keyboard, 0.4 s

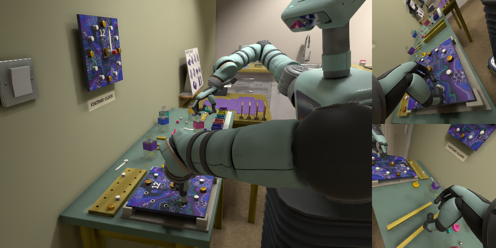R 69 292 908, 5 97 -25, -98 0 -20, 16, tips 13 19 90, 14 60 91, 5 36 62. L -16 387 530, 0 100 0, 20 0 -98, 8, tips 15 -23 90, 16 -51 92, 5 -38 53. Base. Camera 430, 0 34 94, 100 1 0

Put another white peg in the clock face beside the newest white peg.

L> a2 f18 w10 z5 thumb -1 0 0 index -1 -3 0 middle 0 1 6
